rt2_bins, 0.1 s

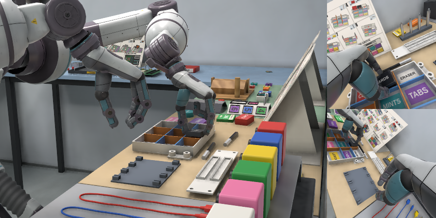R 626 -273 155, 1 0 -100, 82 57 1, 16, tips 21 40 154, 30 76 154, 6 76 155. L 704 60 48, 3 -18 -98, -100 -1 -3, 26, tips 22 -26 153, 23 -88 155, 8 -56 79. Base. Camera 1042 -1148 406, -33 91 -23, 94 34 -2

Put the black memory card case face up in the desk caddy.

0 128 128 128 128 128 128 221 128 128 128 128 128 128 128 128 128 128 128 128 128 128 128 183 128 128 128 128 128 128 128 129 131 128 128 128
